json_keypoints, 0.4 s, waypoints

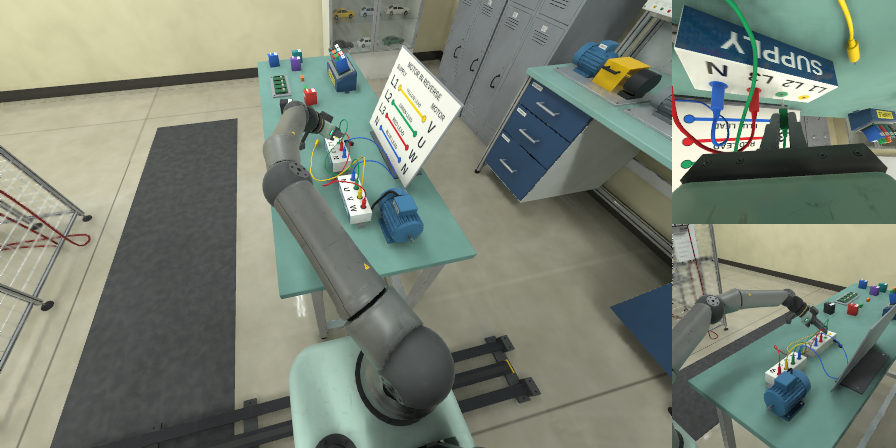R 822 -57 91, 39 -66 -64, 86 50 0, 12. Camera 4 134 652, 58 -13 -80, -22 -98 0
{"arm": {"points": [775.5, 22.5, 167.2, 808.7, -65.3, 90.7, 836.1, -49.3, 90.8]}}

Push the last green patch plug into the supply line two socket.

{"arm": {"points": [774.9, 22.3, 164.2, 810.6, -63.8, 87.6, 833.1, -50.7, 87.8]}}
